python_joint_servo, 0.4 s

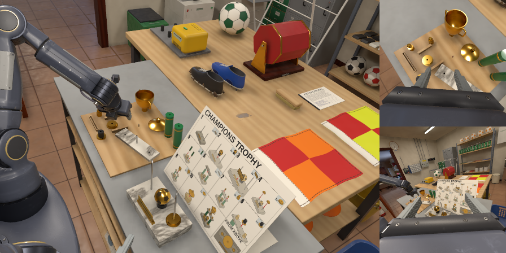R joints 19 -18 -45 120 58 92 64, 283 -343 357, 75 66 -7, 65 -75 -12, 110. L joints 41 25 50 120 93 -62 109, 452 323 126, 35 41 -84, 76 -65 0, 58. Torso joints 539. Base. Camera 155 -562 876, 44 62 -65, 86 -50 10
right.servo_j([0.325, -0.317, -0.792, 2.088, 1.016, 1.607, 1.115])
right.gripper.move(0.110)
left.servo_j([0.715, 0.440, 0.865, 2.101, 1.624, -1.077, 1.898])
left.gripper.move(0.058)
torso.move(0.539)
base.move(0.000, 0.000, 0.000)

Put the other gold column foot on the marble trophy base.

right.servo_j([0.324, -0.315, -0.795, 2.089, 1.016, 1.607, 1.110])
left.servo_j([0.829, 0.469, 0.753, 2.162, 1.392, -1.012, 2.066])
torso.move(0.540)
